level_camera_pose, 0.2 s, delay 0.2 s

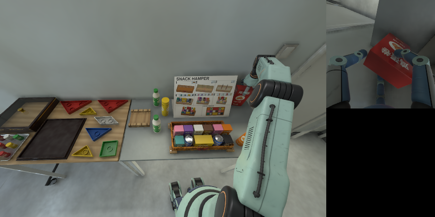R 615 534 608, 31 93 19, -94 27 20, 71, tips 0 -44 146, 38 22 147, -37 22 147. Base. Camera 1490, 0 78 63, 100 0 0
R654633402531593519406527520071t500500500i500500500m500500500 B500500500

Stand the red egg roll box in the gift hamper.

R654633402531593519406527520060t500507500i496499500m505497500
